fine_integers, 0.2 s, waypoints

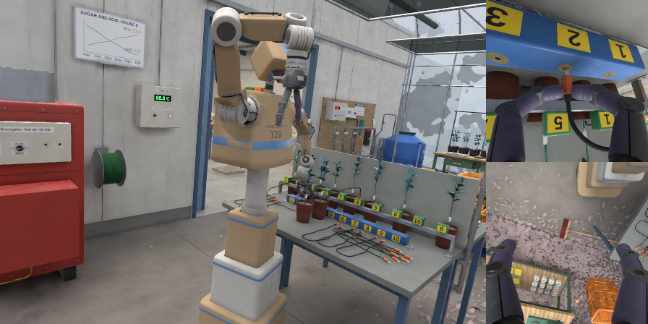R 275 -364 582, 0 0 -100, 0 100 0, 126, tips 0 -74 146, 0 74 147. L 16 657 76, -11 65 -75, -99 -12 4, 7, tips 0 13 130, 0 -11 131. Base. Camera 648 -1255 625, -49 85 -18, 85 52 9
27481,-36371,58195,-2,-31400,-18,12610,0,-7438,14612,0,7363,14674,1577,65748,7591,-19238,17304,7587,707,0,1252,12970,0,-1116,13077,0,0,0

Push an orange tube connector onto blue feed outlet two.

27490,-36459,58162,-3,-31413,-20,12610,0,-7436,14613,0,7360,14675,1616,65690,7212,-19249,17312,7569,0,0,51,12270,0,1034,11428,6,-3,-2
